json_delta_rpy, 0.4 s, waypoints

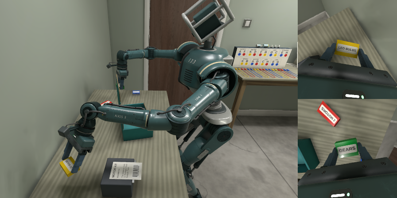R 513 -198 118, 13 4 -99, 26 -97 0, 59. L 661 455 117, 41 34 -84, 64 -77 0, 69. Base. Camera 431 915 635, -9 -87 -49, -100 9 2

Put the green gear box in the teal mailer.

{"right": {"position": {"x": -56.6, "y": 128.5, "z": 0.5}, "rotation": {"roll": 0.2, "pitch": 0.1, "yaw": -4.1}, "grip": 0.52}, "left": {"position": {"x": -73.0, "y": -25.9, "z": 4.8}, "rotation": {"roll": -1.0, "pitch": 1.9, "yaw": -6.7}, "grip": 0.60}, "base": {"forward": 0.1, "left": 0.0, "turn_left": 0.0}}
